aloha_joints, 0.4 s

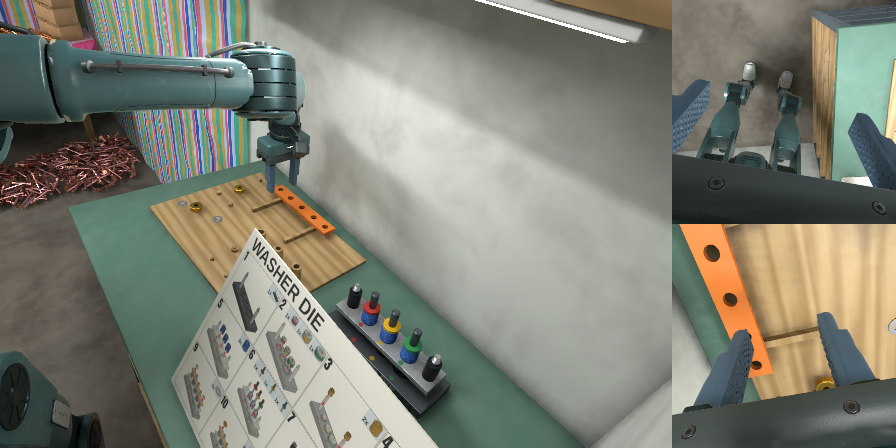R joints 63 85 -88 69 -83 66 -38, 350 -635 113, 0 0 -100, -36 93 0, 52. L joints 116 8 -92 75 114 -98 68, 457 -15 438, 0 0 -100, 0 -100 0, 110. Torso joints 487. Base. Camera -429 -430 637, 72 -33 -62, -33 -94 12
[2.021, 0.141, -1.607, 1.305, 1.996, -1.711, 1.188, 1.00, 1.102, 1.482, -1.537, 1.211, -1.446, 1.152, -0.670, 0.47, 0.487, 0.000, 0.000, 0.000]

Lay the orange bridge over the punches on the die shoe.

[2.021, 0.141, -1.607, 1.305, 1.997, -1.711, 1.188, 1.00, 1.027, 1.203, -1.518, 0.670, -1.319, 1.134, -0.967, 0.47, 0.487, 0.000, 0.000, 0.000]
